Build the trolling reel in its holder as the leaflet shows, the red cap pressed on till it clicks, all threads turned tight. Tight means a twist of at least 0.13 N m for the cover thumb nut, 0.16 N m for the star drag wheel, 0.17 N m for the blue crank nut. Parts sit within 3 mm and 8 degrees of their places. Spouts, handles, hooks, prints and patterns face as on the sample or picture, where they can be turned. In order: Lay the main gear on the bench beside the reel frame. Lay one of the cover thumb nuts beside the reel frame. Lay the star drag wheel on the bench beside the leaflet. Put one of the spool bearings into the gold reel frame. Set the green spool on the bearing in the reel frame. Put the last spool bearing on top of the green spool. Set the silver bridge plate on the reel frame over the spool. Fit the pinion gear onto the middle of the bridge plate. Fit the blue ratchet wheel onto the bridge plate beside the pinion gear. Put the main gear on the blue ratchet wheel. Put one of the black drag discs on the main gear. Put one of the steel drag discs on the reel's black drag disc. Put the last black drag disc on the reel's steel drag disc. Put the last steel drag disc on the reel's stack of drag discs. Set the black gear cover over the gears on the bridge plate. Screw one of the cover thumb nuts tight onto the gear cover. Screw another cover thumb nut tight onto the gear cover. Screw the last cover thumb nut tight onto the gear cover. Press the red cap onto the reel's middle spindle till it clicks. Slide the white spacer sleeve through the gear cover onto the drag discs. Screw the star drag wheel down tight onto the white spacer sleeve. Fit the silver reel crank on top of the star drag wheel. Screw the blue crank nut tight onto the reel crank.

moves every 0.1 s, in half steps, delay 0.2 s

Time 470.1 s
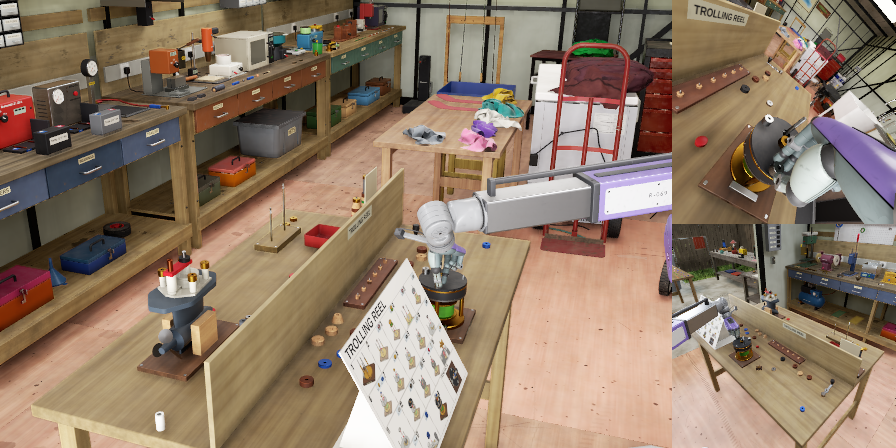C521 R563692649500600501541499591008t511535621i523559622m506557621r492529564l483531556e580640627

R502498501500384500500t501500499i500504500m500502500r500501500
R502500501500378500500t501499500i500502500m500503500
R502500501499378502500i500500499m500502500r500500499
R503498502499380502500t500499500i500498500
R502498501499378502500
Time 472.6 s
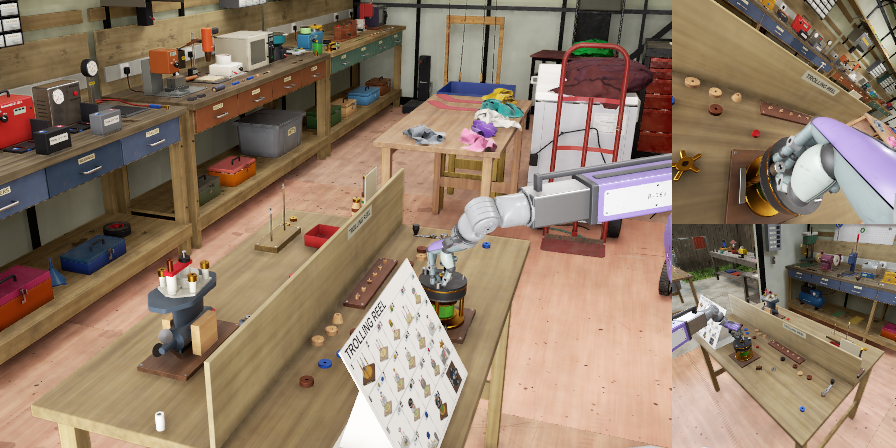C521 R563692649499600500452500588008t510536621i524559622m506559621r492528567l483530558e607640633

R497498501501620498500i498492498m500502501r500500497
R497498501499588497500t514513495m500499500
R496498502499544497500t515513494m500498499r500501498
Rt509511495i499493498r500501498l500500501
Rt509513495i499491497m500496499
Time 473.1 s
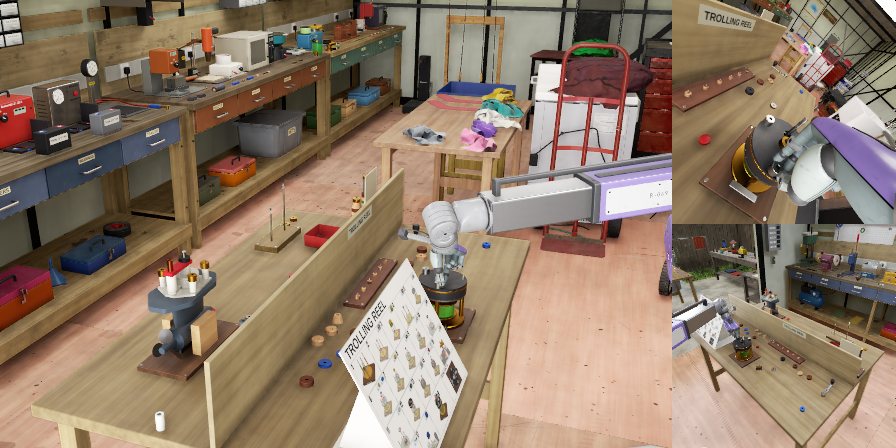C521 R564692649499600501538499592004t508539620i523559622m506557621r492528565l484531556e582640627

Rt509512496m500497500
Rt509511497i498492498m500498500
R496498502498502499500t509504499i499496499m500503501r499500503l501499504
R496498502498490499500t508495501i499502500m500508502r499501506l500500509
R498498503497450501500t507490503i500505501m500510503r499502512l500500511
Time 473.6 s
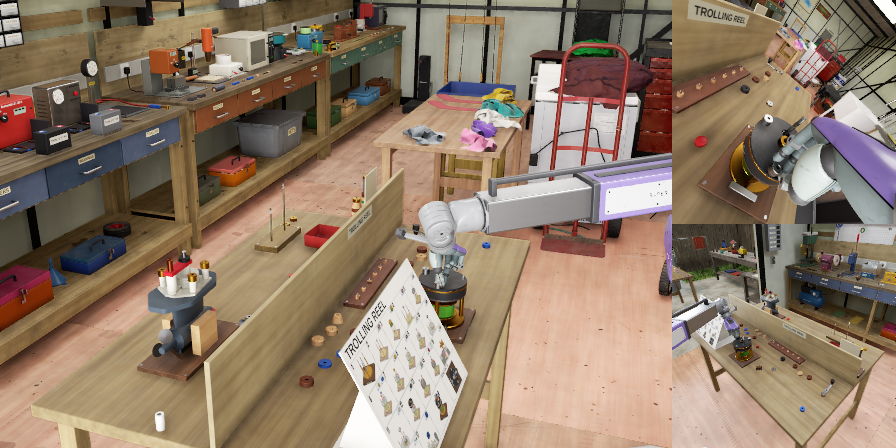C521 R564692649500600501540499591001t507540619i524559622m506554620r492529564l483531556e580640627

R498500503497408501500t508490502i500506500m501509502l499502510
R503500502498384499500t508494501m501504501r500502506
R504498500500378500500t504497500m500501500l499502504
R504498500499378502500t501500500r500500501l500501502
R503498502499378502500
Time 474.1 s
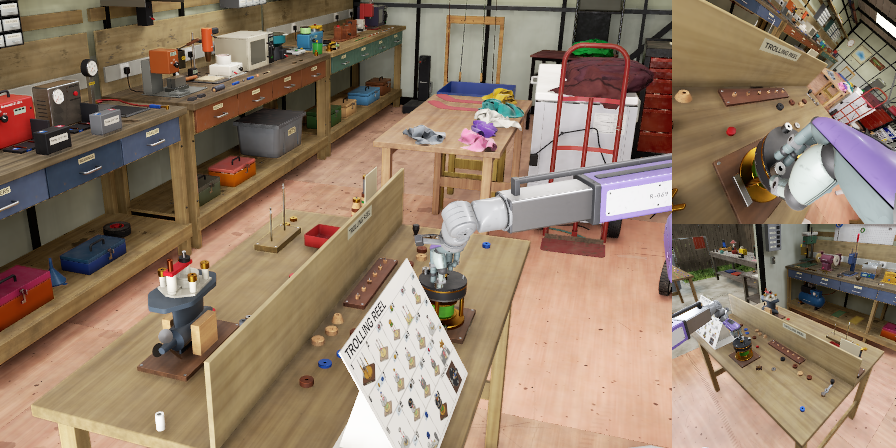C521 R563692649500600500492500600020t514530622i524565623m506565623r491531577l482532568e593640627

R503498502499378502500
R503498502499380502500t499501500i500499500l500500501
R503498502499380502500
R502498504499384502500t499502500i500496499m500498500
R501498505497384501500t500505500i500493499m500495500
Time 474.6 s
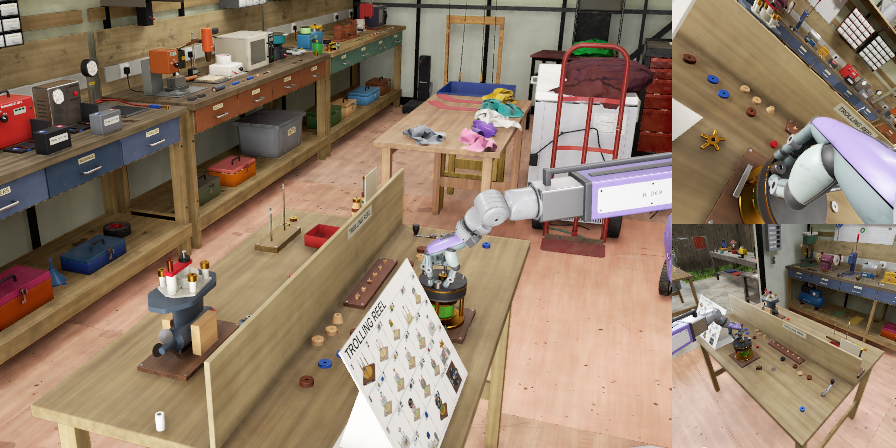C521 R563692649501600501407500536020t515530622i524565623m506565623r491531578l482533570e614639643

R500496504496392502500
R499494502496424502500t500504500i500502500m500495500
R502496501496464502500t500501499i499501500m500499499
Rt501512496i499496499m500496498r500499497l501500498
R503498502497504501500t502518492i498491498m500493496r500499496l502499496
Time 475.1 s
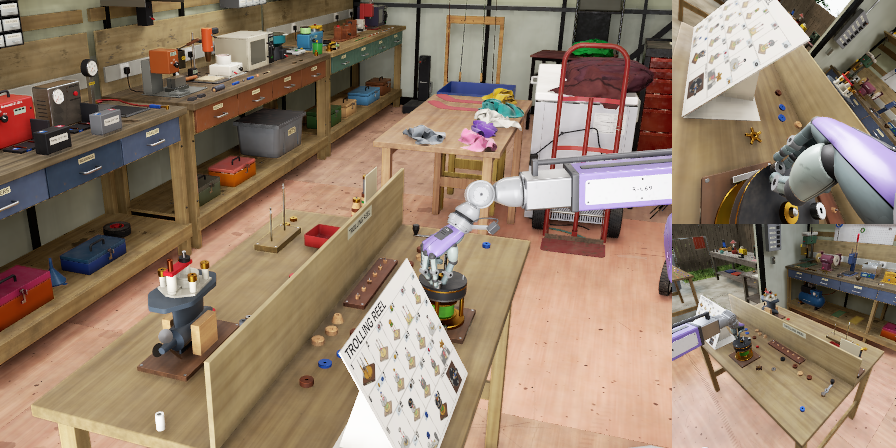C521 R563692649500600501410500457013t515533622i524562623m506560623r491531578l482532570e612639662

R502498501500542500500t501511496i499495499m500495498r500499496
R502498501500582500500t501513495i499494499m500493497r500499496l502499496
R502496501500608500500t501516493i499493498m499492496r500499496l501499496
R502496501500614500500t503519492i499492498m499489495r500499496l501499496
R500496500502616501500t505519491i498491497m499489495r500499496l501499496
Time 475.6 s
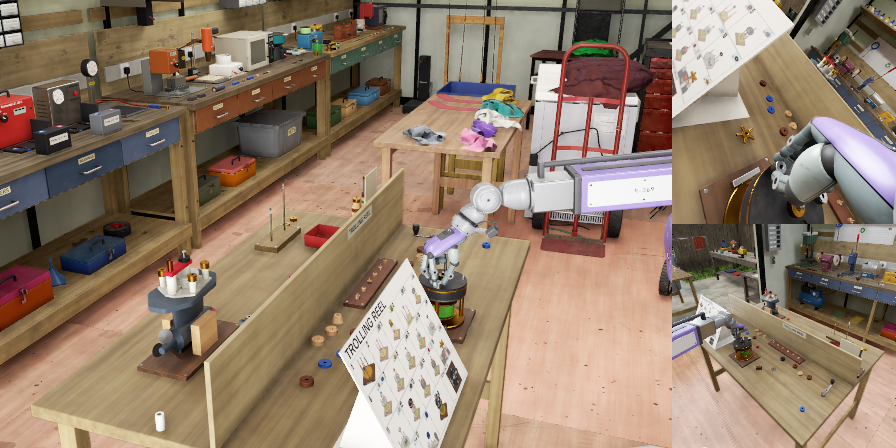C521 R563693649500600500401500489009t514536621i523560622m506561622r492530574l483531565e615639658

R501496503502618501500t507520491i498491497m500488495r500499496l501500496
R500496504502622501500t510521491i498491497m500485494r500499496
R501496505502622501500t513521491i498490497m500484493r500499496l500500498
R500496500503622499500t513521491i497488497m499490496r500499496l500500498
R500496500501622498500t515520491m499491496r500500496
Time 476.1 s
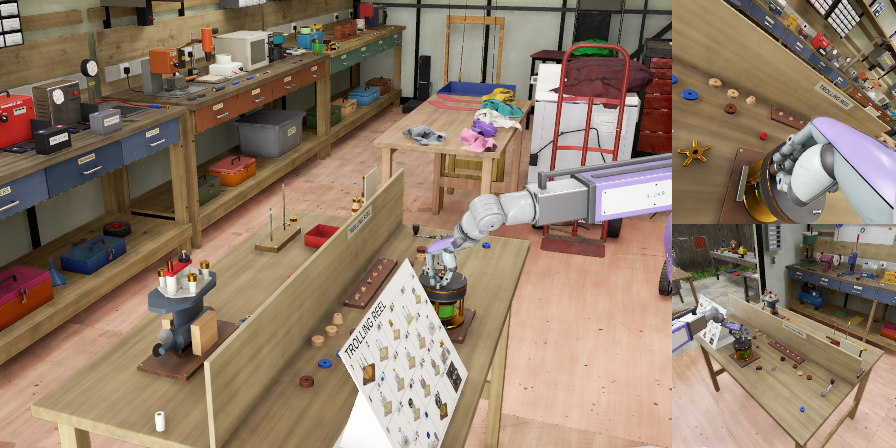C521 R563692649500600499437500578005t508538620i524559622m506557621r492528569l484530559e610640637

R497496498501622498500t509517494i497490497m499495499l500501499
R496496500501618498500t509512496i498492498m500498500r500500497l500501499
R496496500499584497500t510508499i499495499m500499501r500500497
R496496500498540499500t510504500i499497499m500501501
Rt510501500i499498499m500501500r500501499l501500502
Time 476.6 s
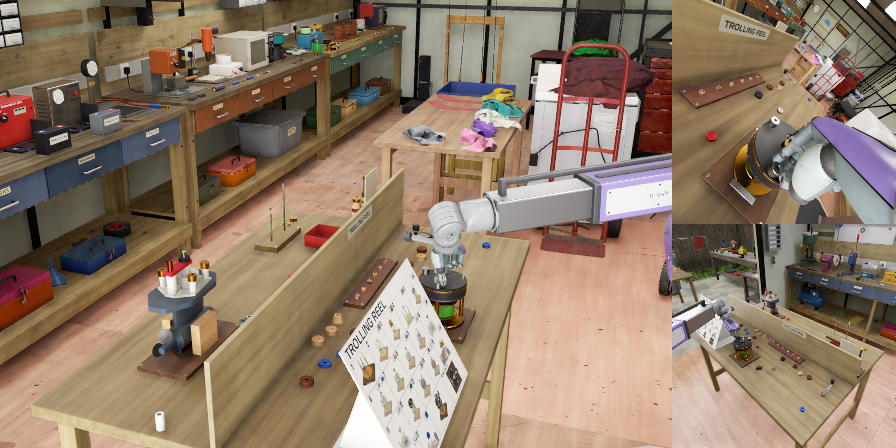C521 R564692649500600501532499595000t505541619i524558622m506553621r492528565l483531556e586640626

Rt510499501i499498500m500501500r500501501l501500504
R497498501498500499500t510499501i500499500r500501503l501500506
Rt510498502m501501501r499501504l500500506
R496500502r499501504l500500506
Rt509498501m500502500r499500503l500500505
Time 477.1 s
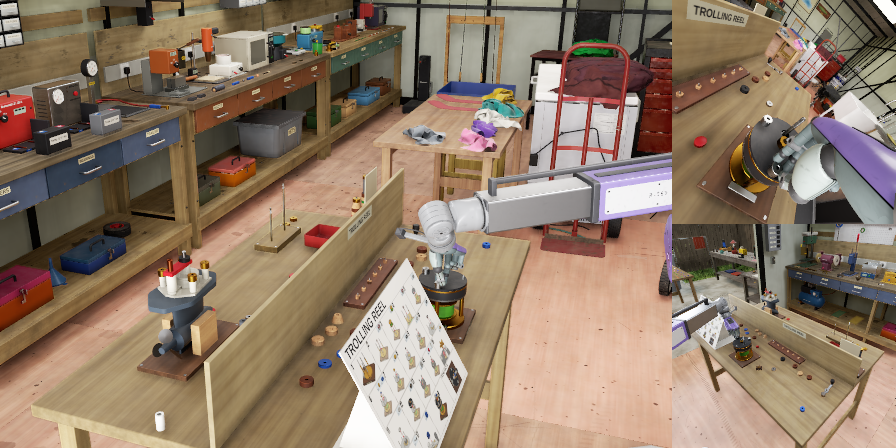C521 R564692649501600501541499591002t506540620i524559622m506555622r492529567l483531560e580640627

Rt508495501i500502500m500504500r500501503l500501505
Rt508491501i500505500m500508500r500501503l500501506
Rt507490502i500507501m500509501r500501503l499501506
Rt507493500r500501503l500500504
R502498501t504496500r500501502l500501502
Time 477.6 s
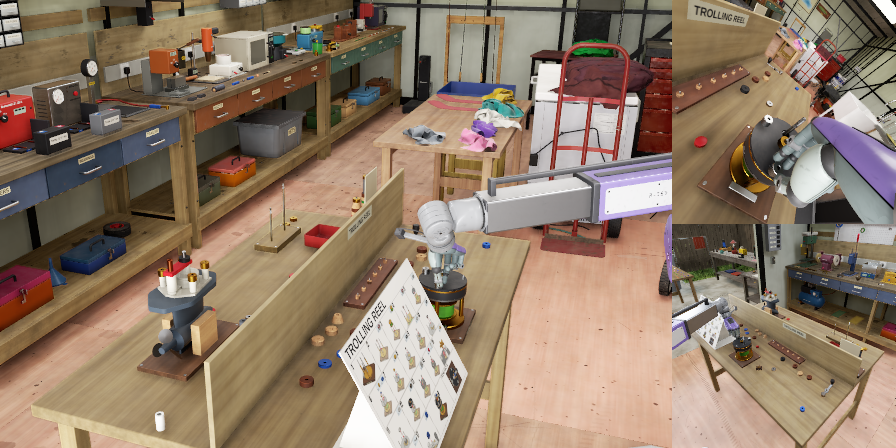C521 R563692649501600501541499591011t509534621i524561623m506560622r492530574l483531566e580640627

Rt502498500r500500502l500501502
hold
Rt499501501
Rt499501500
R502496501
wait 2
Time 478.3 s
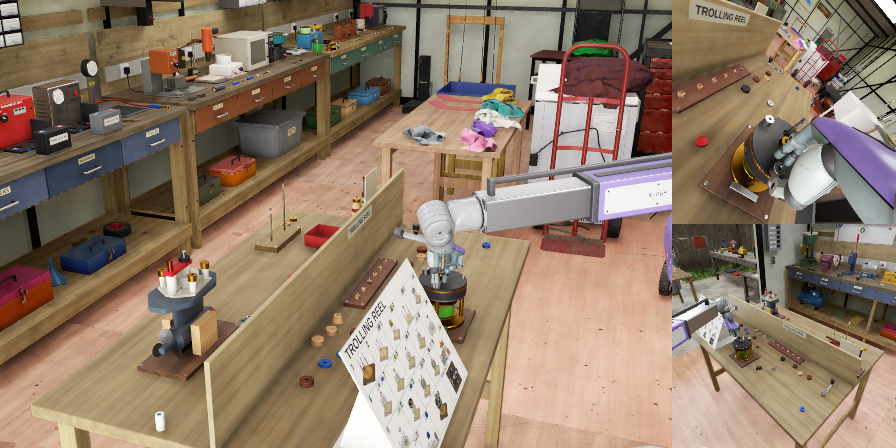C521 R563692649501600501541499591023t515528622i524567623m506566623r492531579l482532570e580640627

hold
R500476504
R496452514
R484438537
R473436563
R465438582
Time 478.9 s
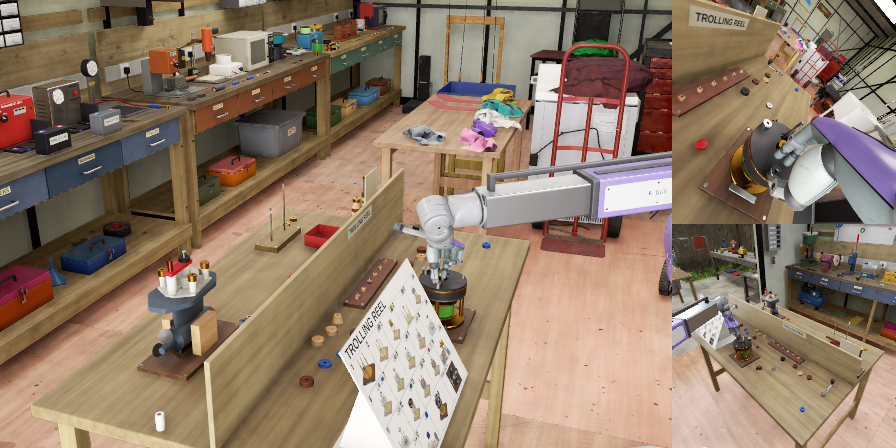C521 R562688650500600500540499591023t515529622i524567623m506566623r492531579l482532570e579636628

R462442589
R465446589
R468448584
R473460572
R480478556
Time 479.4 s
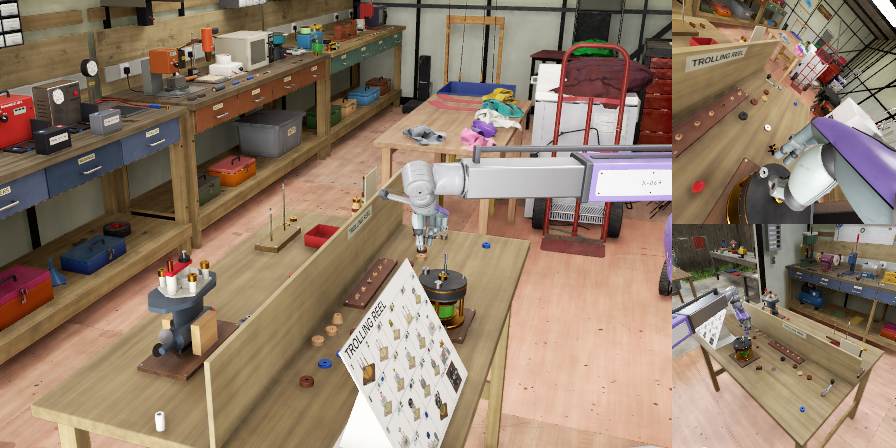C521 R554674668501600500541500591023t515529622i524567623m506566623r492531579l482532570e571624644

R489490533
hold
hold
hold
B502501500
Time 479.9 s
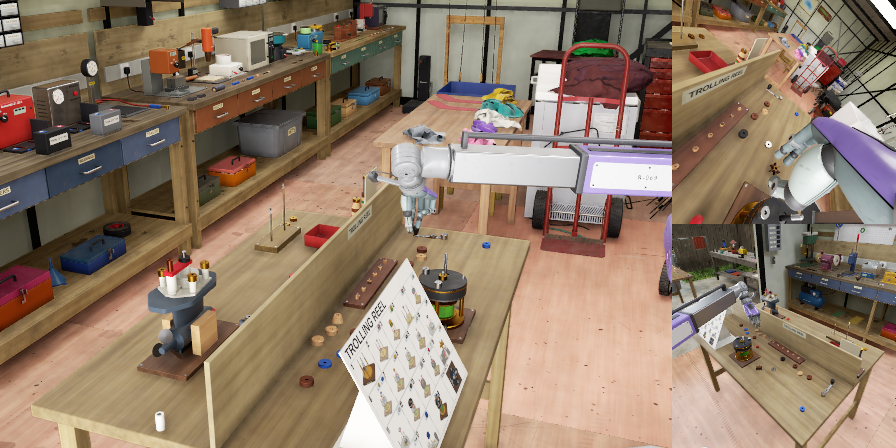C521 R549668680501600500541500591023t515529622i524567623m506566623r492531579l482532570e566619654

B507505500
B514512500
B522519500
B530525499
B537529499
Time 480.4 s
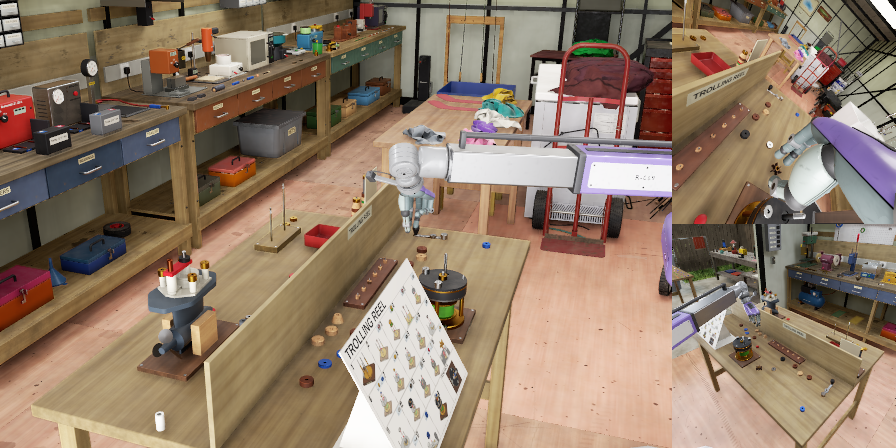C521 R547668679500600500540499591023t515529622i524567623m506566623r492531579l482532570e563619652

B543534499
B548538499
B552541499
B555544499
B556545499
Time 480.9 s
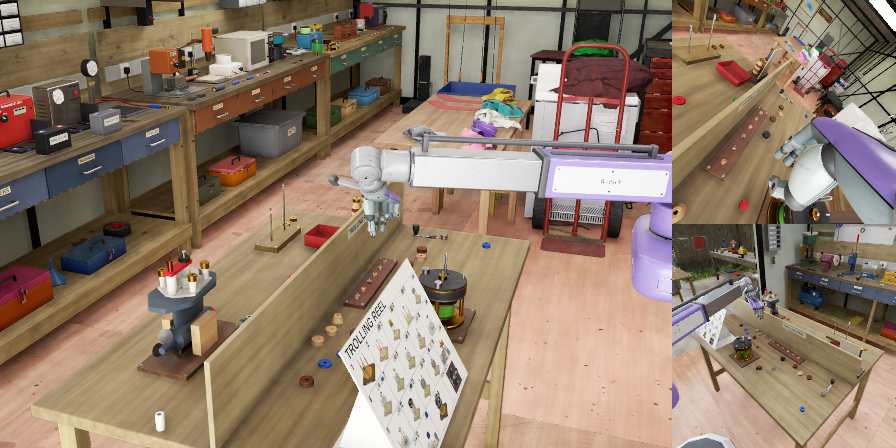C521 R523668672500600500541499591023t515529622i524567623m506566623r492531579l482532570e540619645

B556545499
B556545499
B555544499
B551541499
B547538499
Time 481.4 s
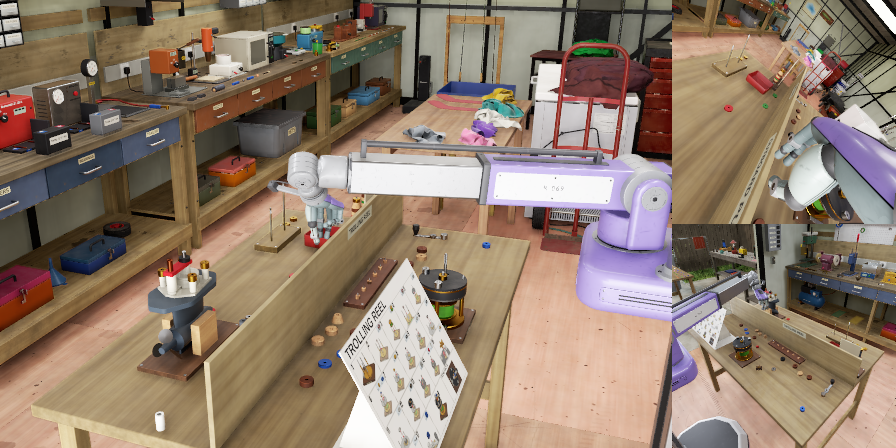C521 R488668661501600500541499591023t515529622i524567623m506566623r492531579l482532570e504619634

B542534499
B536529500
B530524500
B522518500
B515511499
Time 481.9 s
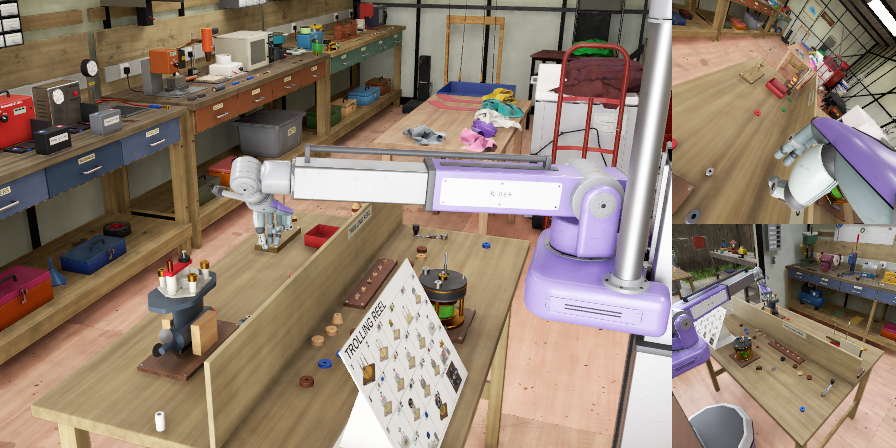C521 R461668653501600501541499591023t515529622i524567623m506566623r492531579l482532570e476619625

B507505500
hold
hold
hold
hold
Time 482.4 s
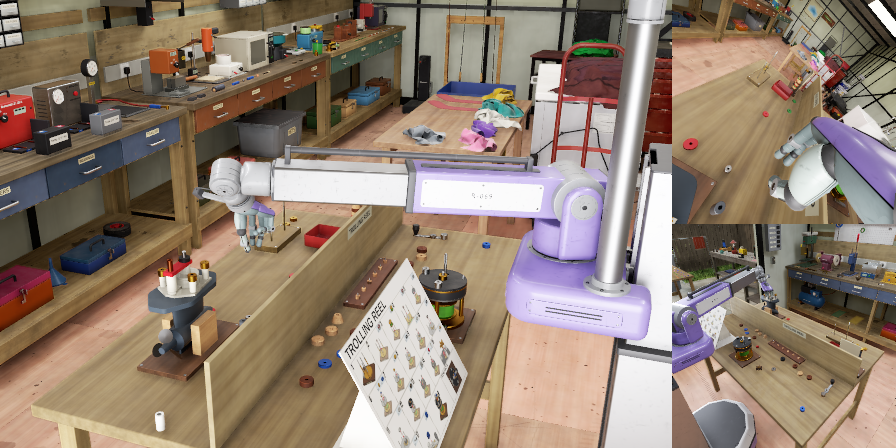C521 R451668649501600500541499591023t515529622i524567623m506566623r492531579l482532570e468619623

hold
hold
R502506504500486500500m500501500
R500516507500470500500t500497500i500502500m500503500
R499522509500460500500
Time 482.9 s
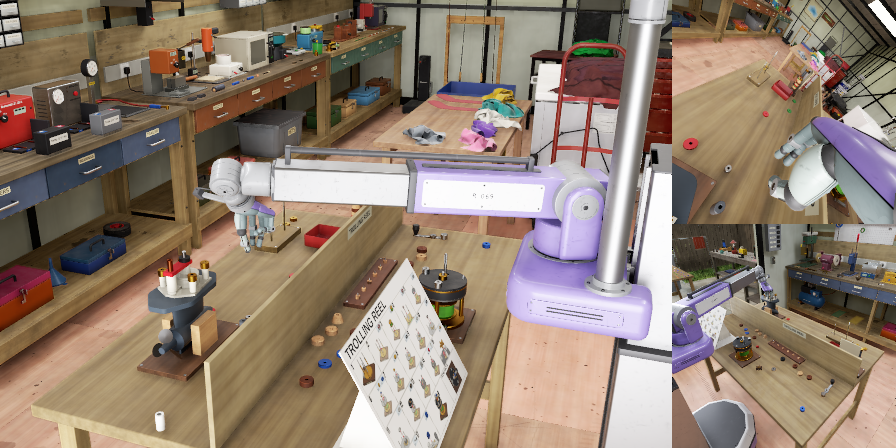C521 R451668649501600500541499591023t515529622i524567623m506566623r492531579l482532570e468619623

R499522509499458502500t500498500
R501524510499458502500
R501524510499458502500
R499524509502460501500
R499522509502460501500
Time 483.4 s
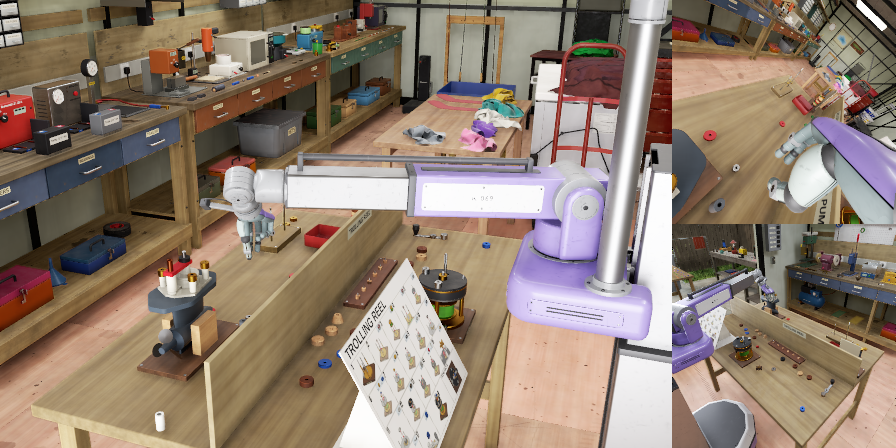C521 R450674651501600500512500599027t515526622i524568623m506569623r492531579l482532570e476624623

R499522509499458502500
R500522512499458502500
R498524511499458502500
R498522508500460500500
R498522508500460500500
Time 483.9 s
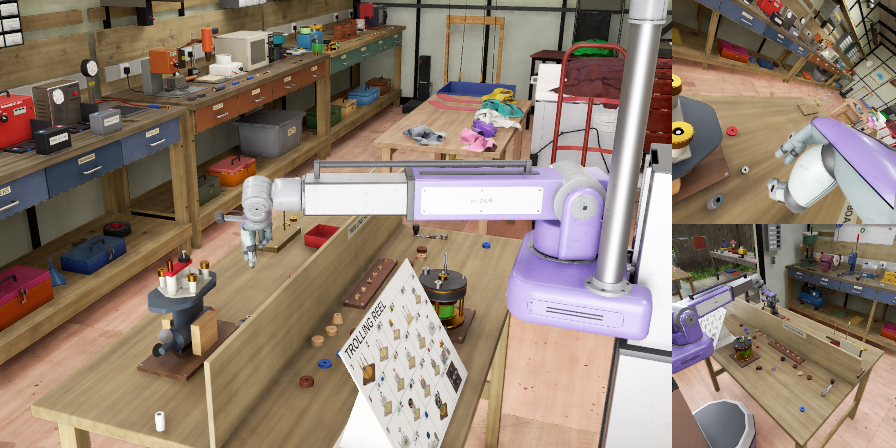C521 R449680653501600500476500597027t515526622i524568623m506569623r492531579l482532570e485629627

R498522511499460502500
R500524512499458502500
R500522512499458502500
R498522511499458502500
R498522511499458502500
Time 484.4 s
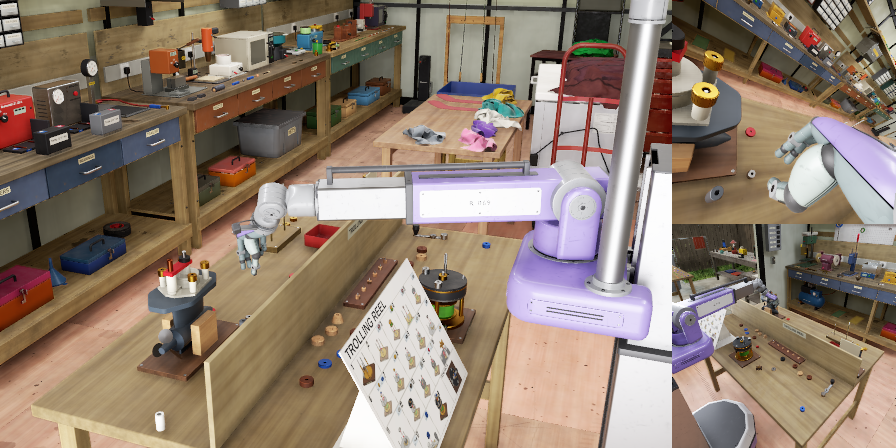C521 R448686655501600500444500583027t515526622i524568623m506569623r492531579l482532570e492635633

R499522509500460500500
R499522509500460500500
R499522509499460502500
R499522509499458502500
R498522511499458502500
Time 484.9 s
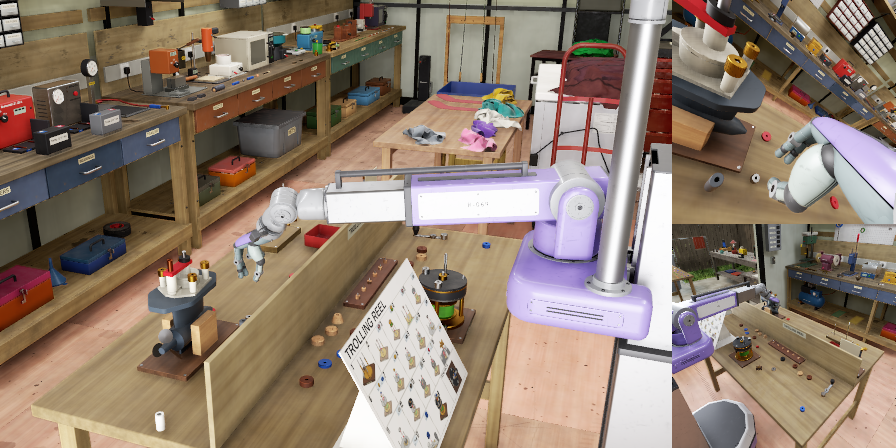C521 R447692657501600501419500559027t515526622i524568623m506569623r492531579l482532570e497640641

R498522511500458500500
R500522512500458500500
R499522509500458500500
R499522509499460502500
R500520507499460502500
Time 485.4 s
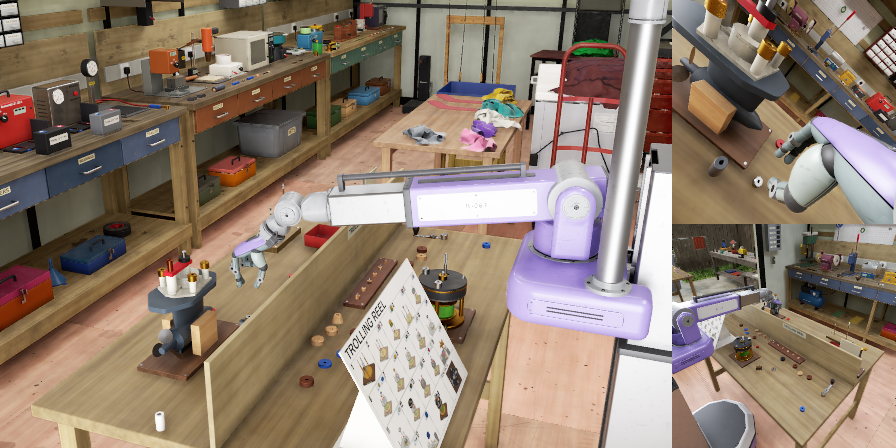C521 R446698659500600501403500526027t515526622i524568623m506569623r492531579l482532570e499645651

R501520510500458500500
R499520509500458500500
R499520509500458500500
R499520509498458499500
R499520509498458499500
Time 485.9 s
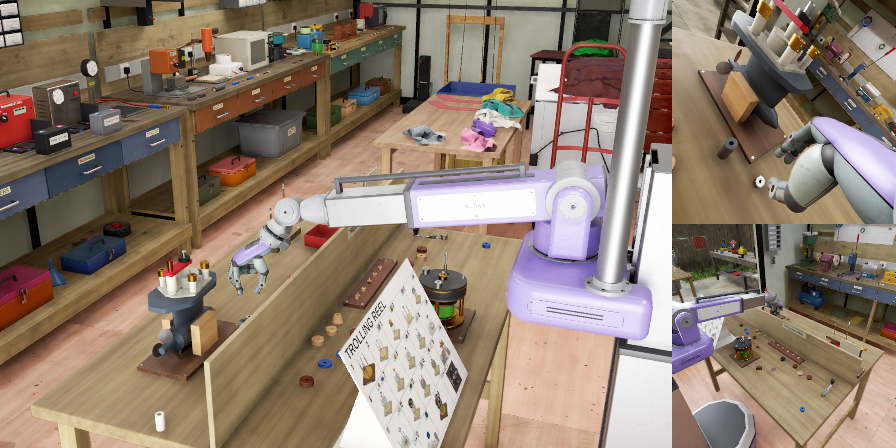C521 R446704661500600501400500491027t515526622i524568623m506569623r492531579l482532570e497650661

R498518511500458500500
R498518508500458500500
R498518508500458500500
R498518508500460500500
R499514509500464500500
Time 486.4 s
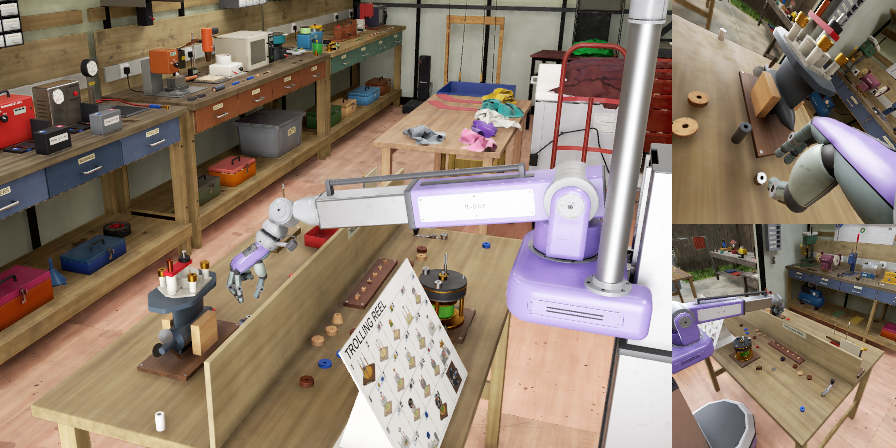C521 R445710663500600500410500456028t515526622i524568623m506569623r492531579l482532570e492655671

R500508507500478500500
hold
hold
hold
R503506499498488499500
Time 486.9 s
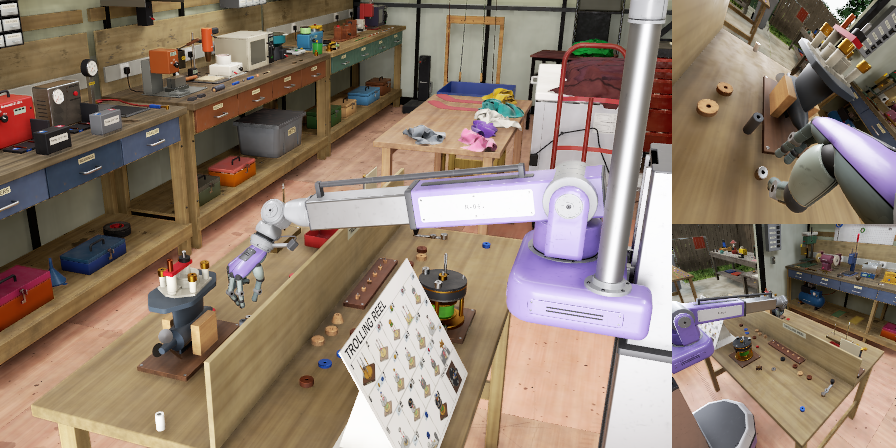C521 R444713665500600500423500436027t515526622i524568623m506569623r492531579l482532570e487658677

R504514498498476499500
R505520496500470500500
R505522496500468500500
R505526496500468500500
R504528498498470499500
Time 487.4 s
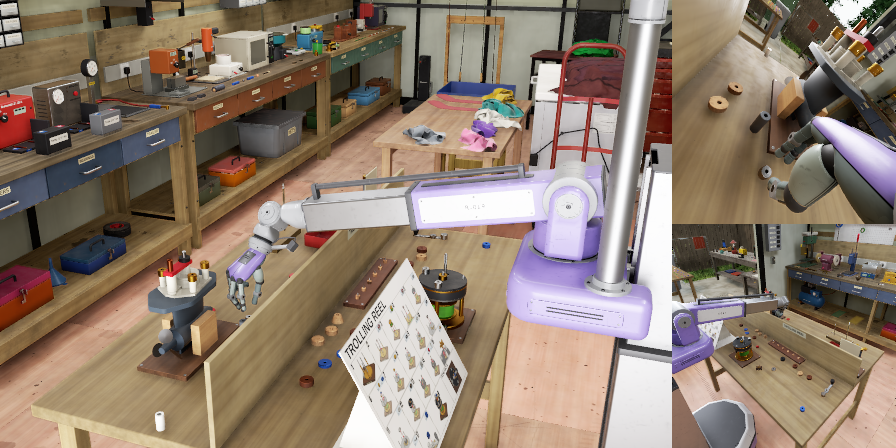C521 R445716664500600500432500427028t515526622i524568623m506569623r492531579l482532570e484660678

R504530498498478499500
R504528500500488500500
R504518500
R502506501
hold
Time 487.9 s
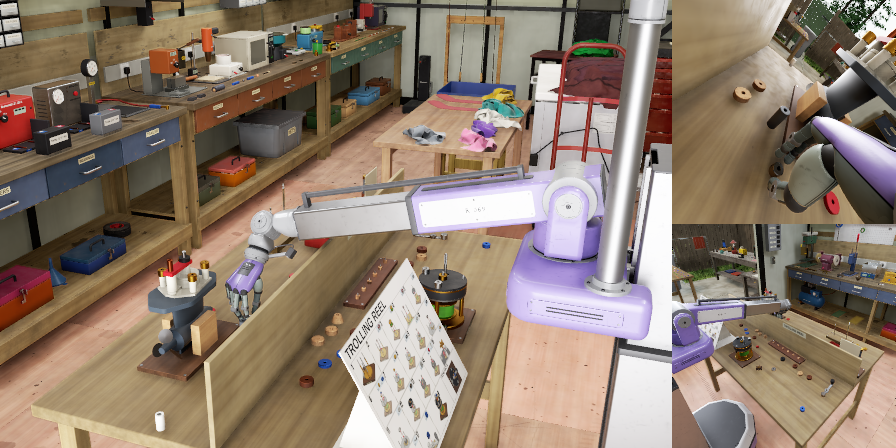C521 R445723663501600500449500414027t515526622i524568623m506569623r492531579l482532570e479667681

Rt500502500i500495500m500497500
Rt500505500i500492499m500494500
Rt500505500i500492499
Rt500505500i500494499m500494500
Rt500504500m500494499
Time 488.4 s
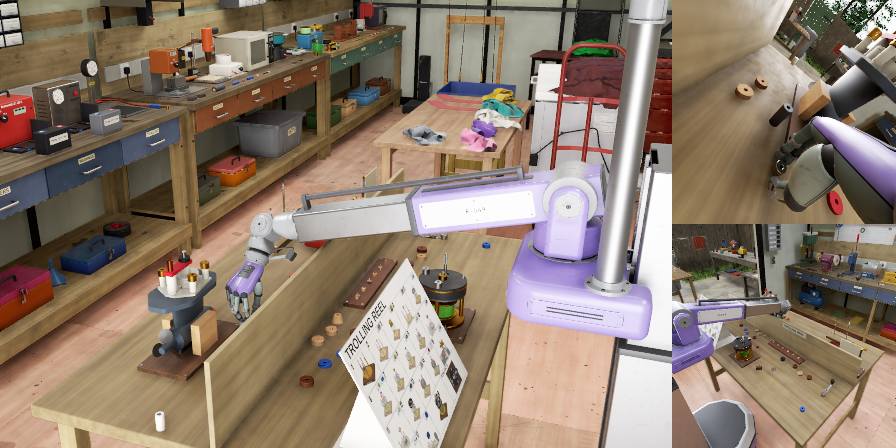C521 R445724663501600500449500414023t515528622i524565623m506566623r492531579l482532570e479668681

Rt500504500i500497499m500494499
Rt500501500i499499500m500499500
Rt501508497i499496499m500497498r500500498l501500499
Rt502516494i498492498m500493497r500499496l501499496
Rt502520491i498489496m499490495l502499496
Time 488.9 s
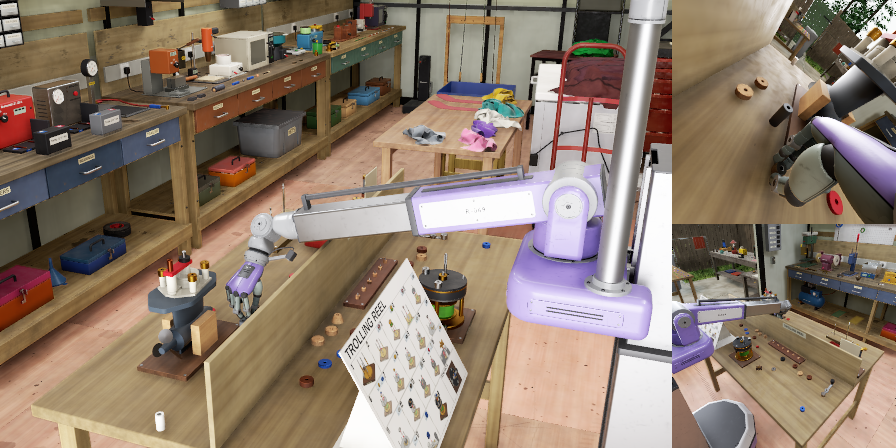C521 R445724663501600500449500414012t515532622i524559622m506560623r492531579l482532570e479668681

Rt501515494i498491498m499492497r500499496l502499496
Rt501513495r500499496l502500496
Rt500512496r500499496l501499496
Rr500499496l501499496
Ri499493498r500499496l500499496
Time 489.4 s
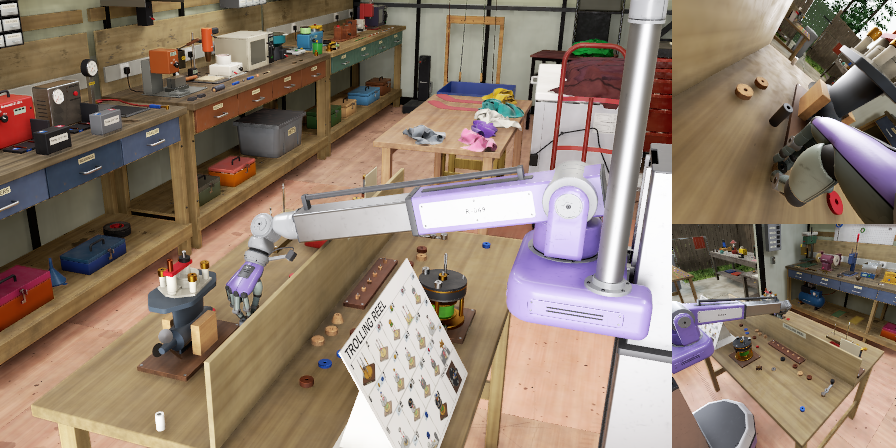C521 R445724663501600500449500414008t516535621i524558622m505559622r492530574l483531565e479668681

hold
R505488503i499494498m501494498r500499496l500500497
R511470509499504502500r500499496
R527452525499514502500
R545440545500524500500t501512495i499495498r500500496l500501499
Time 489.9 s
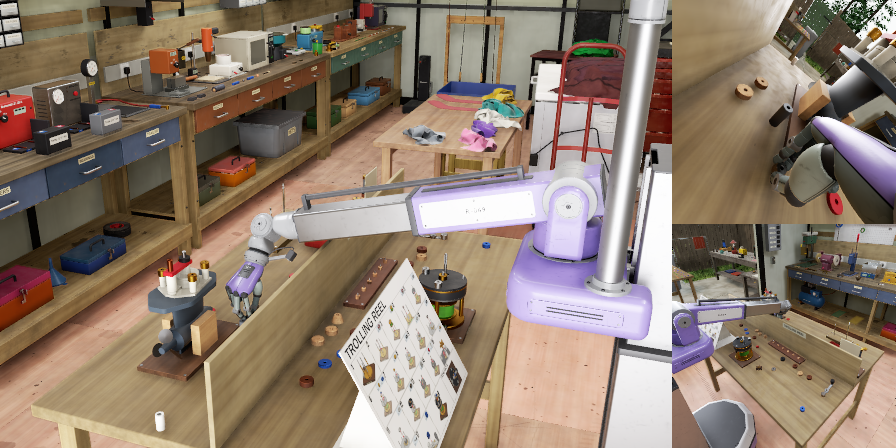C521 R445724664501600500449500414008t515534622i524557622m506558622r492529569l483530559e479667681

R562440564500532500500t501512496m499494497
R569440576500536500500
R572444579500536500500t501514495m499493497r500501498
R572448579498534499500t501515494i498494498r500501498
R572448579500532500500t501516494m500493497
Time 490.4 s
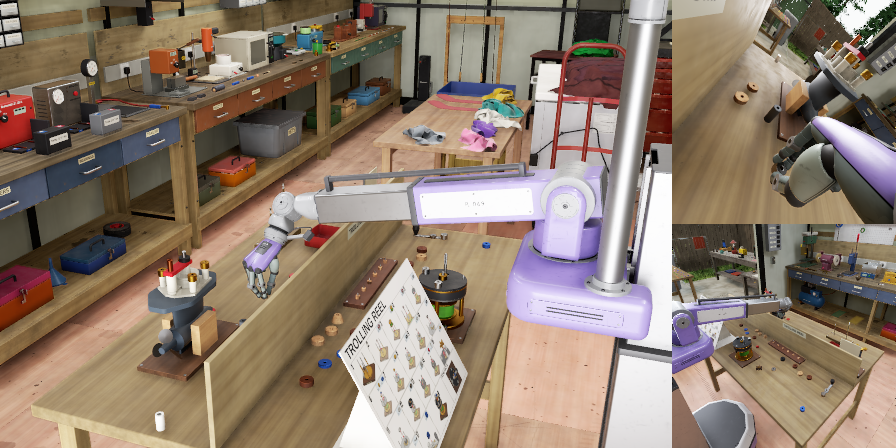C521 R456711675500600500432500426009t515534622i524557622m506558623r492528565l483531557e495656688

R573444578501530498500i498493498l501500500
R574440576501526498500t501517493i498491497m500491495
R573436573500524500500t501518493i498490497m500490496
R571434572500520500500
R569430568501518498500m499490496
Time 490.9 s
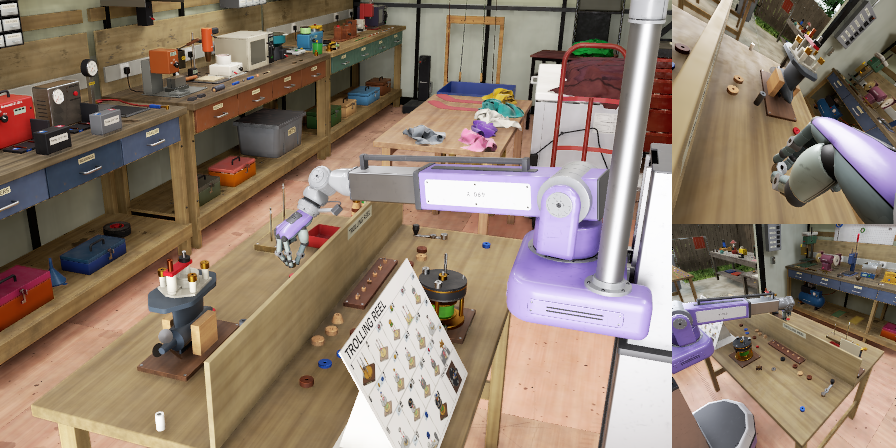C521 R473697695500600499415500447008t515535621i523558622m506559623r492529564l483531556e516644699

R570428567501516498500t502519492m499490495
R569428564501516498500t502518493i499492498
R571430565500516500500m500491496
R574432567500518500500t501517494
R579438567500522500500t501516494i498493498m499492496
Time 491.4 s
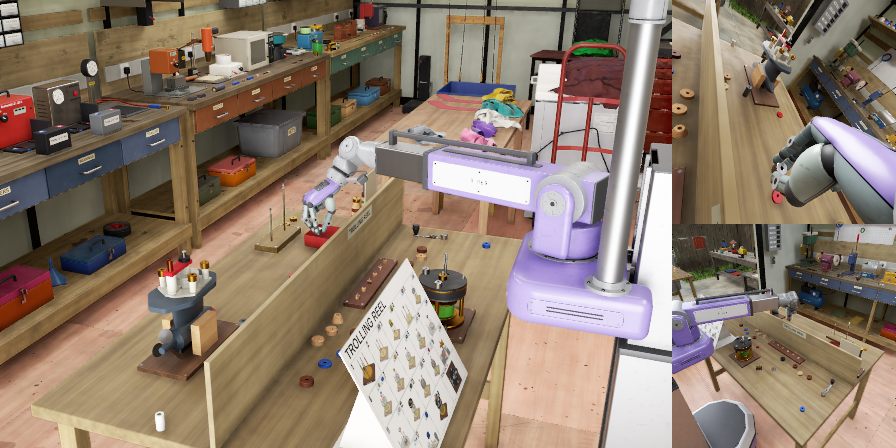C521 R491681711500600499408500461008t515534621i524556622m506558623r492529564l483531556e534630709

R580444568501526498500t501515494i498494498
R586456567501532498500t501514495i498495499m499493497
R587468565501534498500t501513495
R580478557500534500500t501515494i499494498
R564488545500530500500
